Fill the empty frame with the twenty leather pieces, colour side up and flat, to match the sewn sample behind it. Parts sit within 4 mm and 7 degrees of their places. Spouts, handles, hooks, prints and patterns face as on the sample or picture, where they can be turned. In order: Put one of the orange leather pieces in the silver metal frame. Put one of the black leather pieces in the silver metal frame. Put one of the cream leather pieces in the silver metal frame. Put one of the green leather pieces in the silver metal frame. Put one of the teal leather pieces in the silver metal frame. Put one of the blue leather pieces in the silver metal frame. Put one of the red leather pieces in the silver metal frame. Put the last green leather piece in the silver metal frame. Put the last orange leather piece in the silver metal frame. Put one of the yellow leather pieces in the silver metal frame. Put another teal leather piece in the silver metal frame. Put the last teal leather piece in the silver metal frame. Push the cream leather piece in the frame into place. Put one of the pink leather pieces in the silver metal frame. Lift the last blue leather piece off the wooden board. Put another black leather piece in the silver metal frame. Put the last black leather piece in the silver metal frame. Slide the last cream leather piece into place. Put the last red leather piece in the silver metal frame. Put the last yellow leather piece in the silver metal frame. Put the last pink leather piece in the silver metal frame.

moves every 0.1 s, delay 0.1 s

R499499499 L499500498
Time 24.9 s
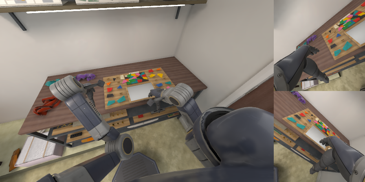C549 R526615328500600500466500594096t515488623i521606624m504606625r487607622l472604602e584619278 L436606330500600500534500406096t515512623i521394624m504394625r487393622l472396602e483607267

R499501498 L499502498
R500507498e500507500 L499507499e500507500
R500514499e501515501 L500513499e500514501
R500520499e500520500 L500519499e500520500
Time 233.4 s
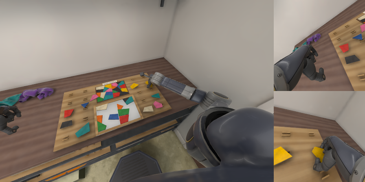C549 R525638392478596516528490596024t517519606i517573607m506544573r490540565l479539559e593589311 L369599290500600500552500415031t516485607i516422608m506456574r490460566l479461559e381565190

R500492499
R500491499
R501489499e502493502
R501488499e503492502
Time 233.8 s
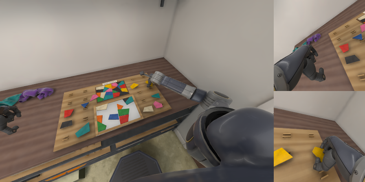C549 R525636392478596516528490596023t517520606i517572608m506544572r490540565l479539558e593588311 L369599289500600500552500415031t516485607i516422608m506456574r490460566l479461559e381565190

R501490499e502493502
R501492499
R501494500
hold
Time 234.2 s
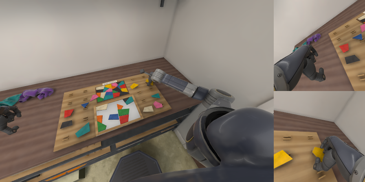C549 R525632392478596516528490596023t517520606i517572608m506544572r490540565l479539558e594585312 L369599289500600500552500415031t516485607i516422608m506456574r490460566l479461559e381565190

hold
hold
R494493494500498500500
R486486488500496500500
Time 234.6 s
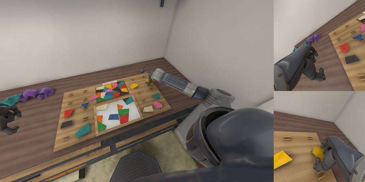C549 R525631392478596516527490596023t517520606i517572608m506544572r490540565l479539558e594585312 L369599289500600500552500415031t516485607i516422608m506456574r490460566l479461559e381565190

R473484478499495499500
R461487469498494499500t500502500i500498500m500500502r500500502l500500502e487495514
R453492463498493499500t499500501i500499500m500500501r500500501l500500501e480495518
R449496460498492498500i500499500e474500519
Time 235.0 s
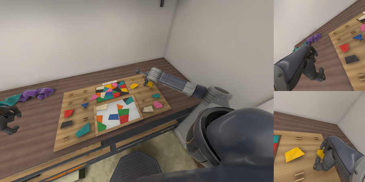C549 R514625383478597513521491597022t517520606i517571608m506544573r490540565l479539558e591583315 L369599289500600500552500415031t516485607i516422608m506456574r490460566l479461559e381565190

R448499459498492499500t500501500i500499500e469501520
R448500459498492499500e464502520
R459501467498494499500m500500501e468503515
R480501483e483502507
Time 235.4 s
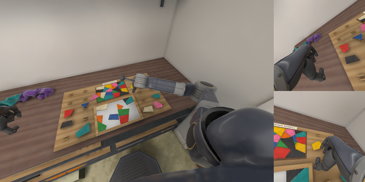C549 R489625363479598507507494600020t516522606i517570608m506544574r490540566l479539559e575584325 L369599290500600500552500415031t516485607i516422608m506456574r490460566l479461559e381565190

Rt500502500
hold
R502499500t500499500i500503500
R506496502501495499500t499490504i498511504
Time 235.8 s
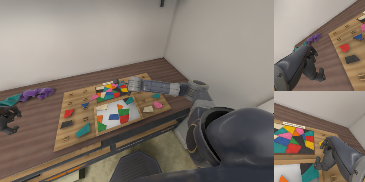C549 R486625361479598506506495600019t516523606i517570608m506544574r490540566l479539559e574584325 L369599289500600500552500415031t516485607i516422608m506456574r490460566l479461559e381565190

R513492505502488496500t499486511i498518515
R526491512503480494500t499484516i499517516
R538492518503472492500t500489513e546475481
R543494520503468491500e545466479
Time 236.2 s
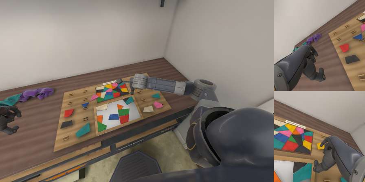C549 R494622365485599505483492598046t515507621i515590624m506544574r490540566l479539559e588577320 L369599289500600500552500415031t516485607i516422608m506456574r490460566l479461559e382565190

R542496519502468492500t501499502i500500501e537462480
R540497519501470492500t501499501
R537498518501472493500t500499500
R535500517500473493500t499499499
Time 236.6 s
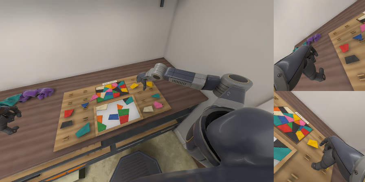C549 R512621374496600503440495580049t516503625i515591625m506544574r490540566l479539559e600564313 L369599290500600500552500415031t516485607i516422608m506456574r490460566l479461559e381565190

R535500517500473493500
R536502517499472493500t499500500
R537503517498470493500
R537505517497469493500
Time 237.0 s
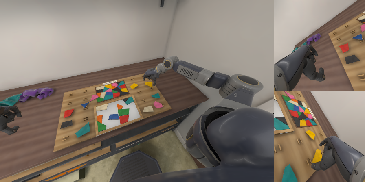C549 R528622382505600502413504549050t515503624i515591625m506544574r490540566l479539559e600567313 L369599290500600500552500415031t516485607i516422608m506456574r490460566l479461559e381565190

R537509517496469493500
R534511516496471493500
R524513511497478494500
R514512506498485496500
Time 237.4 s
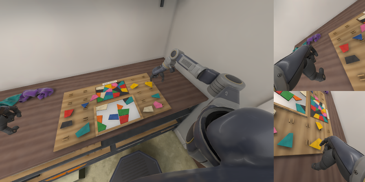C549 R543626389514599500401514507050t515503624i515591625m506544574r490540566l479539559e590569321 L369599289500600500552500415031t516485607i516422608m506456574r490460566l479461559e381565190

R507506502
R502501500500498499500
hold
hold
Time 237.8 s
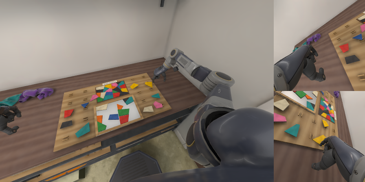C549 R545628390516599500401516498050t515503624i515591625m506544574r490540566l479539559e587569322 L369599289500600500552500415031t516485607i516422608m506456574r490460566l479461559e381565190

R500504497
R500509496501500500500
R500510497
R500507498
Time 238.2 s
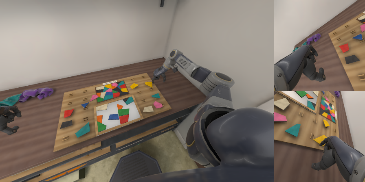C549 R545631390517599501401517498050t515503624i515591625m506544574r490540566l479539559e588571321 L369599289500600500552500415031t516485607i516422608m506456574r490460566l479461559e381565190

R500504499
hold
hold
R499499499
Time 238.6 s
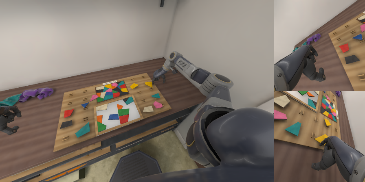C549 R545633390517599501401517497050t515503624i515591625m506544574r490540566l479539559e588572321 L369599289500600500552500415031t516485607i516422608m506456574r490460566l479461559e381565190

R496499499
R492499499
R491500499e496496504
R491500499e496496504
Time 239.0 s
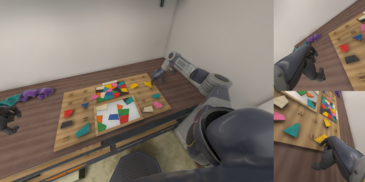C549 R543633390517599501401517497050t515503624i515591625m506544574r490540566l479539559e587572322 L369599289500600500552500415031t516485607i516422608m506456574r490460566l479461559e381565190

R492499498
R491499498
R491499499
R491499499
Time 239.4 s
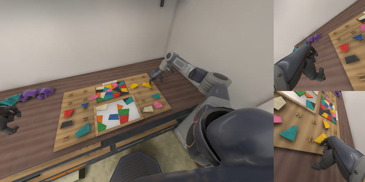C549 R539633389517599501401517497050t515503624i515591625m506544574r490540566l479539559e586571323 L369599289500600500552500415031t516485607i516422608m506456574r490460566l479461559e381565190

R492499499
R492500499
R492500499
R491499499
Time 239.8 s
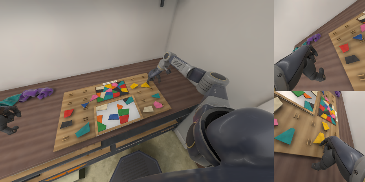C549 R535633389517599501401517498050t515503624i515591625m506544574r490540566l479539559e584571324 L369599289500600500552500415031t516485607i516422608m506456574r490460566l479461559e381565190

R491499499
R492499499
R495500499
R499499499
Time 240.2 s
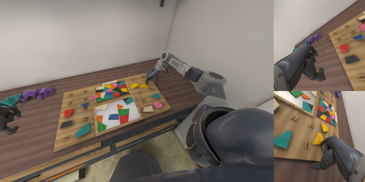C549 R531633389517599501401517497050t515503624i515591625m506544574r490540566l479539559e583571325 L369599289500600500552500415031t516485607i516422608m506456574r490460566l479461559e381565190

R501495499
R501489500
R500479508
R500472515
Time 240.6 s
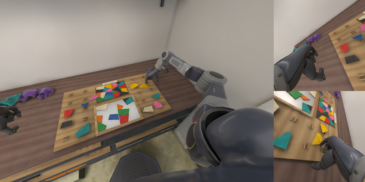C549 R531628391517599501401517498050t515503624i515591625m506544574r490540566l479539559e581569326 L369599289500600500552500415031t516485607i516422608m506456574r490460566l479461559e381565190

R500480512
R500492504
hold
hold
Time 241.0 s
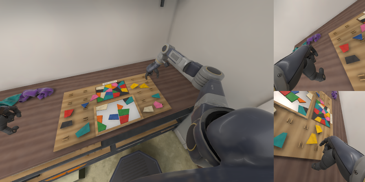C549 R531623394517599501401517497050t515503624i515591625m506544574r490540566l479539559e579566328 L369599289500600500552500415031t516485607i516422608m506456574r490460566l479461559e381565190

hold
hold
R498498498501506501500t501504496i500492490e507497496
R495497496501513503500t501509490i500489485
R490499492501521505500t500510488i500494493
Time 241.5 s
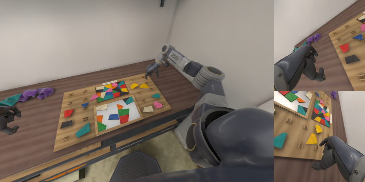C549 R530622394516599501401516504043t516506622i515584620m506544574r490540566l479539559e582566326 L369599289500600500552500415031t516485607i516422608m506456574r490460566l479461559e382565190

R486503490502527506500t499507497i500497501m500500499r500500499
R484507489502532507500t499500496i500499496m500500499r500500501e524505483
R482509489501535508500t500502497i500498499r500500501e521501484
R482510489500535508500t500510494i501492498m500500498r500500498l500500498e515496489
